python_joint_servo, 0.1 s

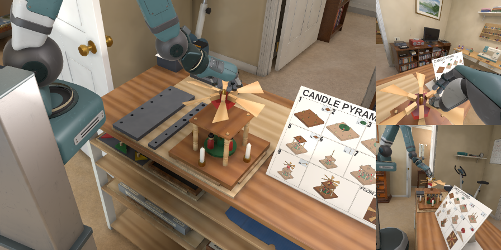R joints 47 20 141 -28 43, 399 -315 305, 49 7 -87, 18 -98 2, 18, tips 15 31 124, 24 63 126, 7 64 125. Torso joints 810. Base. Camera -418 -545 843, 72 30 -63, 38 -92 -1
arm.servo_j([0.822, 0.349, 2.467, -0.496, 0.744])
arm.gripper.move(0.018)
arm.move_thumb(0.015, 0.031, 0.124)
arm.move_index(0.024, 0.063, 0.126)
arm.move_middle(0.007, 0.064, 0.125)
torso.move(0.810)
base.move(0.000, 0.000, 0.000)

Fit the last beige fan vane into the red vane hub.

arm.servo_j([0.814, 0.347, 2.469, -0.500, 0.737])
arm.gripper.move(0.022)
arm.move_thumb(0.015, 0.025, 0.124)
arm.move_index(0.024, 0.069, 0.126)
arm.move_middle(0.007, 0.069, 0.126)
